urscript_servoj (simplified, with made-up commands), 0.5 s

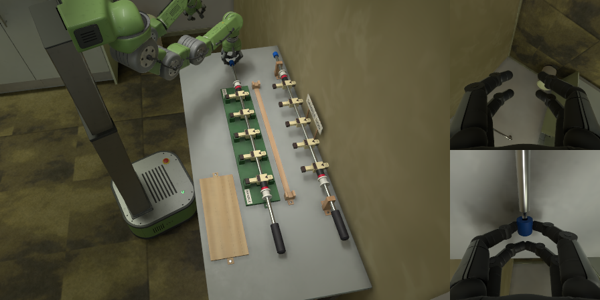R joints -27 40 19 28 156 98 17, 607 101 49, 5 13 -99, -94 34 0, 18, tips 19 -17 145, 18 17 146, -18 5 141, -18 -4 141. L joints 21 12 20 74 132 90 139, 600 489 101, 35 51 -79, -91 0 -40, 41, tips 18 28 147, 18 -28 147, -18 -28 146, -18 28 147. Torso joints 795. Base. Camera -82 -1095 1231, 27 50 -82, 87 -49 -1
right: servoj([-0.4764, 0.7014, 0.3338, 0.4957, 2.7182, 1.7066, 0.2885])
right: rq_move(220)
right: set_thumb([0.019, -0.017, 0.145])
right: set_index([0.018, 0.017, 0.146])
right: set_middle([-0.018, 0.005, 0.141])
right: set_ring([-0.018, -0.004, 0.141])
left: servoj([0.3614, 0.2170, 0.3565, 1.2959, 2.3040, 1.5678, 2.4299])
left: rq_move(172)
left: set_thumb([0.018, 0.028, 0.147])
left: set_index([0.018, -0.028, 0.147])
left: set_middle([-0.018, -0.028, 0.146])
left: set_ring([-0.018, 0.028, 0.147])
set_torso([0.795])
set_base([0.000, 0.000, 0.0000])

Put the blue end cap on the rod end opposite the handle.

right: servoj([-0.4678, 0.5764, 0.4300, 0.5792, 2.6817, 1.7515, 0.2627])
right: rq_move(250)
right: set_thumb([0.019, 0.016, 0.126])
right: set_index([0.018, -0.028, 0.115])
right: set_middle([-0.018, -0.025, 0.119])
right: set_ring([-0.018, 0.025, 0.119])
left: servoj([0.3607, 0.2148, 0.3577, 1.2985, 2.3029, 1.5693, 2.4295])
left: set_thumb([0.018, 0.029, 0.147])
left: set_middle([-0.018, -0.028, 0.147])
set_base([0.000, 0.000, 0.0002])
